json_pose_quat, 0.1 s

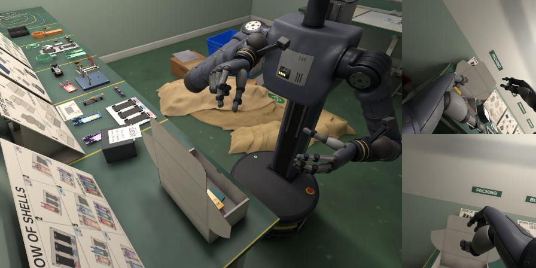R 569 59 327, 60 43 -68, 80 -22 56, 22, tips 15 21 125, 15 72 125, 6 43 75, -10 40 66, -22 40 59. L 428 220 204, 34 -94 9, -94 -34 4, 96, tips 15 12 123, 21 -106 124, 4 -106 125, -13 -107 122, -28 -104 102. Base. Camera 962 373 670, -52 -54 -66, -71 70 -2
{"right": {"position": [0.569, 0.059, 0.327], "rotation": [0.050, 0.673, 0.621, 0.397], "gripper": 0.022, "thumb": [0.015, 0.021, 0.125], "index": [0.015, 0.072, 0.125], "middle": [0.006, 0.043, 0.075], "ring": [-0.010, 0.040, 0.066], "little": [-0.022, 0.040, 0.059]}, "left": {"position": [0.428, 0.220, 0.204], "rotation": [0.435, 0.560, -0.378, 0.596], "gripper": 0.096, "thumb": [0.015, 0.012, 0.123], "index": [0.021, -0.106, 0.124], "middle": [0.004, -0.106, 0.125], "ring": [-0.013, -0.107, 0.122], "little": [-0.028, -0.104, 0.102]}, "base": [0.000, 0.000, 0.000]}

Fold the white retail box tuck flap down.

{"right": {"position": [0.625, 0.049, 0.330], "rotation": [0.087, 0.721, 0.607, 0.324], "middle": [0.006, 0.044, 0.075], "ring": [-0.011, 0.040, 0.066], "little": [-0.021, 0.040, 0.059]}}
